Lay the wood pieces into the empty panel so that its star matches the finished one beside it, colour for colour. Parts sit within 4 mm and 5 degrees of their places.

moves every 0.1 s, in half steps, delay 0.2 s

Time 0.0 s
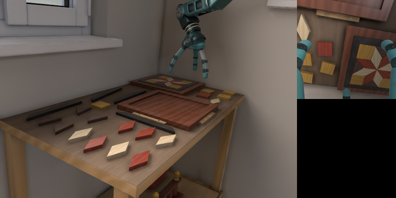C517 R545552521500600500441500581148t500416653i573542653m427542653e563469481

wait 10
R500502500t500506500i495497500m505497500
R500504500t500512500i490494500m510494500
Ri490494500m510494500
Rt500509500i491495500m509495500
Rt500506500i491495500m509495500
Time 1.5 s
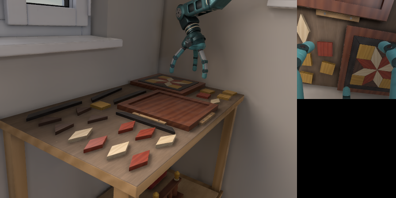C517 R545552521500600500441500581135t500424653i566538653m434538653e563469481

Rt500505500i491495500m509495500
Rt500505500i491495500m509495500
Rt500507500i491495500m509495500
R499504504504504499500t500508500i490495500m510495500
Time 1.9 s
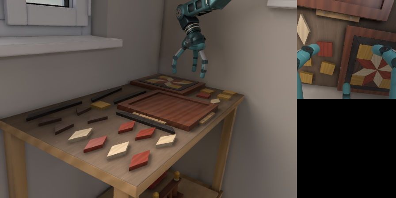C517 R545552521500600500441500581113t500433653i555532653m445532653e563468481

R496506507509508496500t500508500i490494500m510494500
R495510509514512496500t500508500i490494500m510494500
R493512510518516495500t500508499i490494495m510494495
R492514512522520496500t500508499i490494490m510494490
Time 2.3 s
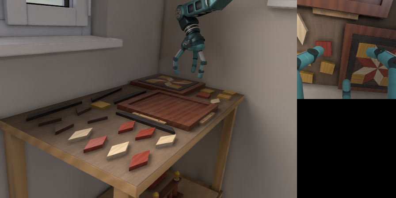C517 R545553522502600504444497583091t500442653i544526653m456526653e563469480

R492514514524526495500t500508500i490494487m510494487
R492514514528530496500t500511496i496498493m504498493
R492512514533536495500t500512492i496498493m504498493
R493512508534540497500t500511489i497499495m503499495
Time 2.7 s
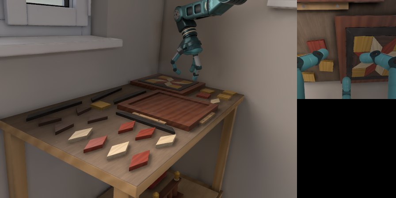C517 R544556525507598519457485589064t500451652i531518642m469518642e563475476

R493506502534544499500t500509489
R495504494535548502500t500504494
R497500489534552504500t500502497
R500498479534556506500t500501497
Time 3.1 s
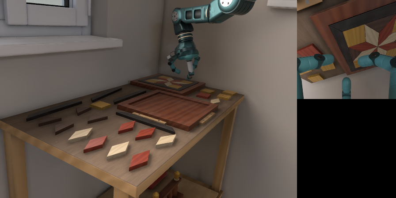C517 R542558527517591538484464592049t500466640i528516636m472516636e564483468

R503496470533560510500t500501502i497498499m503498499
R504494459531562515500t500499501i500500501m500500501
R504492449528564519500t500501500i499500500m501500500
R505490441523566521500t500501497i502501501m498501501
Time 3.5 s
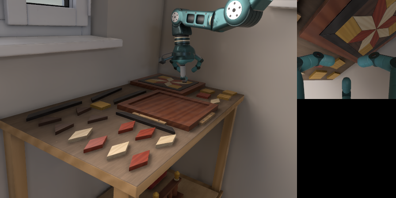C517 R543557522531581549522443579047t500467639i527515636m473515636e567492457

R503490432518566524500
R501490425514566529500
R501490419512564531500
R497488416507562533500
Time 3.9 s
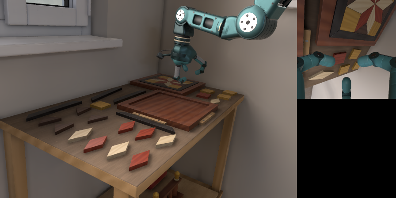C517 R544555509540580545563440550048t500468637i528516637m472516637e574499444

R496486415501558534500
R493484417496554534500
R491482418494552534500
R488480421492548533500
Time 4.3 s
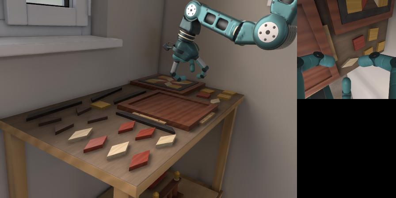C517 R543552492537588530589458515048t500468637i528516637m472516637e582504432

R488478426490542533500
R487476430489538530500
R487474436488534528500
R487474444486528525500
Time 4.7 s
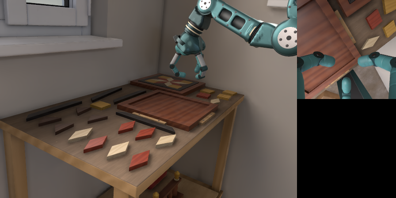C517 R540548475522596516597480485048t500468637i528516637m472516637e591506422

R489476453487524523500
R492480462491520518500
R494484471492514514500
R495488480493510510500
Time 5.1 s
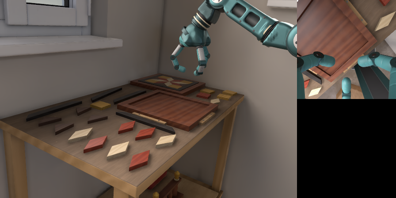C517 R537543464506600504594495467048t500468637i528516637m472516637e598507416

R498492487
hold
R498500499500500500500
hold
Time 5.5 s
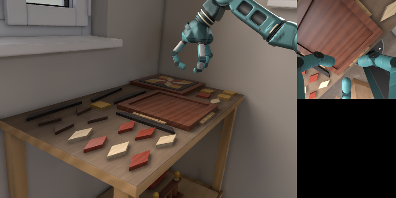C517 R536540460500600500592500462048t500468637i528516637m472516637e600506414

R500500500
hold
B500500496
B500500489
B500500479
B500500470
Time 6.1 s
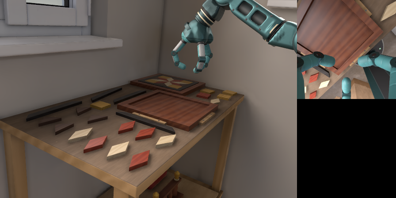C517 R536540460500600500592500461048t500468637i528516637m472516637e600506414

R501500502 B500500462
B500500454
B500500446
B500500439
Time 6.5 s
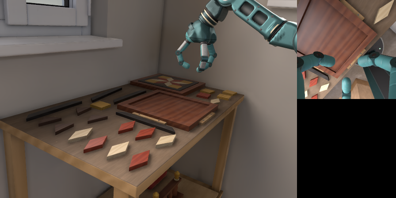C517 R541541465500600500589500454048t500468637i528516637m472516637e601506415

B500500434
B500500428
B500500423
R502500501 B500500419
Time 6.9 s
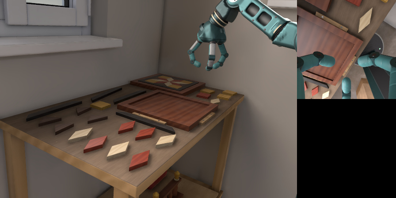C517 R553541476500600500580500440048t500468637i528516637m472516637e604506416

B500500417
B500500414
B500500413
B500500412
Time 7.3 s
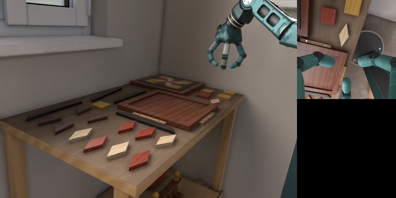C517 R571541486500600500564500423048t500468637i528516637m472516637e607506416

B500500413
B500500415
B500500418
B500500422
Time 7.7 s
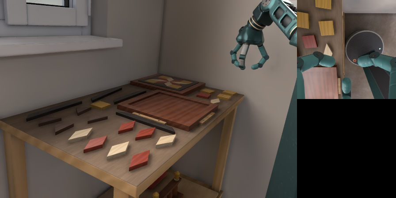C517 R594541493500600500543500410048t500468637i528516637m472516637e611506416

B500500426
B500500432
B500500438
B500500444
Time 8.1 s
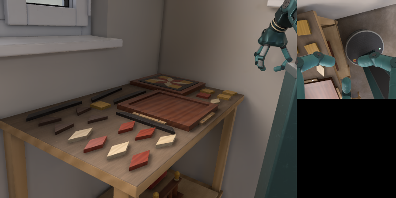C517 R615541493500600500522500402048t500468637i528516637m472516637e614506415

B500500452
R498500499 B500500460
B500500469
B500500477
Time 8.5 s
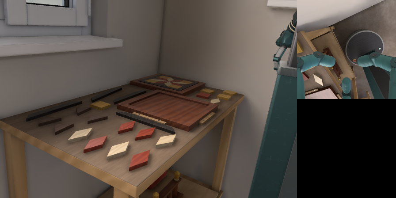C517 R630541491500600500505500400048t500468637i528516637m472516637e616506414

B500500486
R498500501 B498500494
B489500499
B474500500
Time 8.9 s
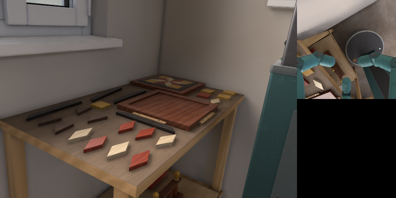C517 R636541489500600500498500400048t500468637i528516637m472516637e617506413

B459500500
R495494490 B452500500
B455500500
B467500500
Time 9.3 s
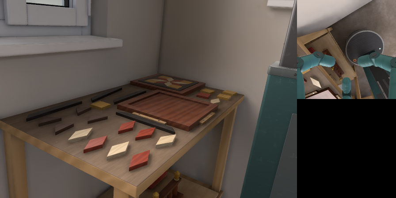C517 R632541483500600499498499400048t500468637i528516637m472516637e612506405

B484500501
B497500505
B502500513
B502500523
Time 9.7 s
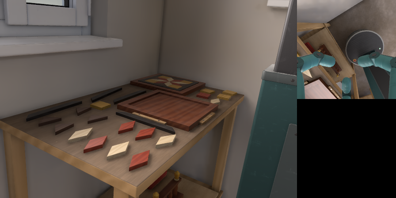C517 R622540468501600501498501400048t500468637i528516637m472516637e604506393

B501500534
B500500543
R495498496 B499500551
B499500559
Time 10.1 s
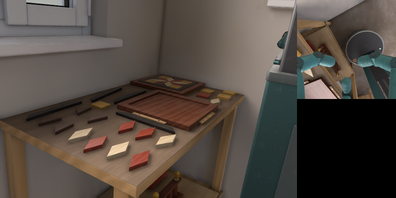C517 R619541472500600500504500400048t500468637i528516637m472516637e604506394

B500500566
B500500572
B500500576
B500500580
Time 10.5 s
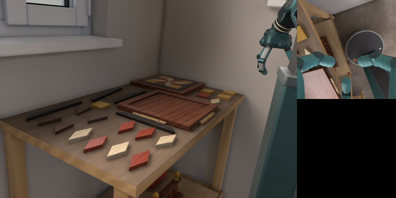C517 R603540474500600500520500402048t500468637i528516637m472516637e602506395

B500500583
B500500586
R500500500 B500500586
B500500585
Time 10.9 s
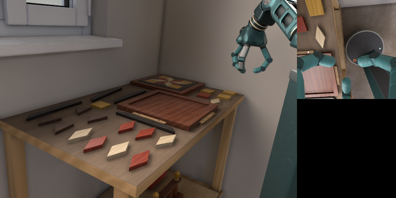C517 R582540473500600500542500409048t500468637i528516637m472516637e599506397

B500500583
B500500581
R500500500 B500500577
B500500572
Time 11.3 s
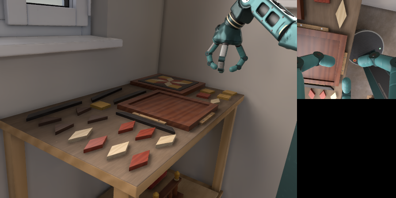C517 R560540467500600500562500422048t500468637i528516637m472516637e595506397

B500500565
B500500558
B500500550
B500500541
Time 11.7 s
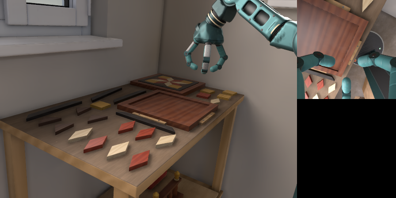C517 R543540458500600500577500437048t500468637i528516637m472516637e592506396

R502500501 B500500532
B500500522
B500500513
hold
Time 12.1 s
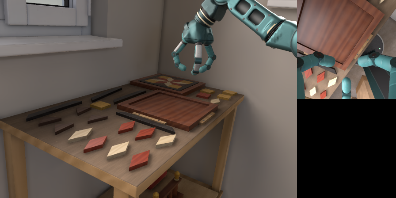C517 R534540451500600500585500447048t500468637i528516637m472516637e590506396

hold
hold
R480502519 B500500500
R459506540
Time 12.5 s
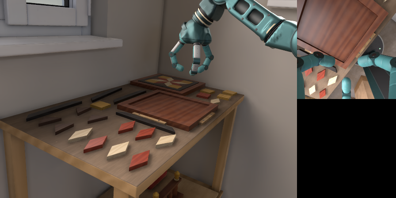C517 R533540450500600500586500449048t500468637i528516637m472516637e590506396

R432512568
R413516585
R403518597
R403518597
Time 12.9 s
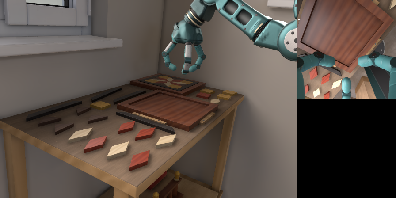C517 R526542457500600500586500449048t500468637i528516637m472516637e583507403

R404520595501502502500
R404520593
R407522590
R416522582
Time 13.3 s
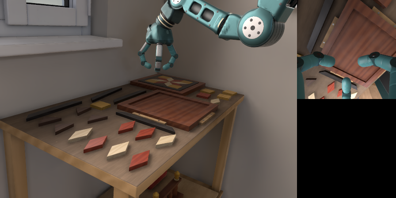C517 R505546477501600499586499448048t500468637i528516637m472516637e565501421

R438520561
R462514537
R483508516
hold
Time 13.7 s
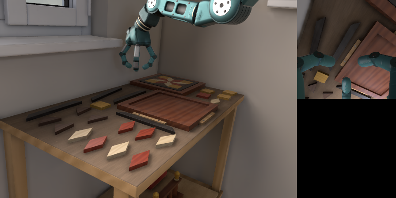C517 R489550493501600499585499448048t500468637i528516637m472516637e550489437

hold
hold
hold
R500510500e500508500
